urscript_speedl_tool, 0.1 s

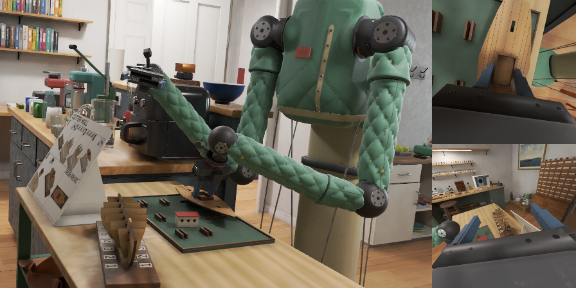R -231 71 1612, -2 7 -100, -99 -15 1, 110. L -5 404 1558, -21 89 40, 87 -1 49, 44. Base. Camera 466, 1 15 99, 100 -9 0

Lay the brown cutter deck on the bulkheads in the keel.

speedl(in_tool([0.000, 0.000, 0.000, 0.00, 0.00, 0.00]), a=5) # right
rq_move(0) # right
speedl(in_tool([0.029, 0.002, -0.048, 0.02, 0.03, 0.01]), a=5) # left
rq_move(176) # left
set_base([0.000, 0.000, 0.00])
